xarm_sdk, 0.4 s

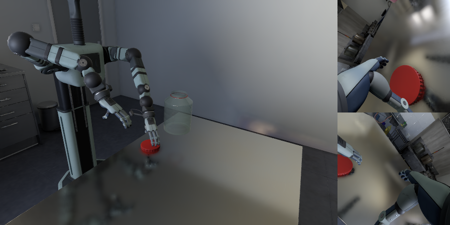R 578 -242 1009, 1 0 -100, 100 6 1, 81, tips 13 -31 89, 18 110 89, 3 110 91, -11 111 88. L 606 -49 842, 0 0 -100, -82 58 0, 81, tips 12 31 89, 18 -110 89, 3 -111 91, -11 -111 88. Camera 1171 -786 1410, -48 78 -40, 84 54 3
right.set_servo_cartesian([577.8, -242.0, 1009.0, 179.6, -0.2, 93.3])
right.set_gripper_position(850)
right.move_thumb(12.8, -31.4, 88.8)
right.move_index(18.1, 109.5, 89.4)
right.move_middle(3.2, 110.4, 90.9)
right.move_ring(-10.5, 110.9, 88.0)
left.set_servo_cartesian([605.6, -49.0, 841.9, 179.9, -0.3, -125.1])
left.set_gripper_position(850)
left.move_thumb(12.3, 30.8, 88.7)
left.move_index(18.2, -109.7, 89.4)
left.move_middle(3.2, -110.7, 91.0)
left.move_ring(-10.9, -111.5, 88.2)

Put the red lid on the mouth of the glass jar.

right.set_servo_cartesian([578.2, -241.8, 1008.9, 179.6, -0.1, 93.3])
right.move_thumb(12.9, -31.5, 88.7)
right.move_index(18.0, 109.6, 89.4)
right.move_middle(3.3, 109.6, 91.4)
right.move_ring(-10.6, 110.9, 87.9)
left.set_servo_cartesian([607.0, -49.7, 836.4, 180.8, 0.0, -125.1])
left.move_thumb(12.3, 27.8, 91.7)
left.move_index(17.2, -106.7, 92.4)
left.move_middle(3.2, -106.7, 94.0)
left.move_ring(-10.9, -105.5, 92.2)
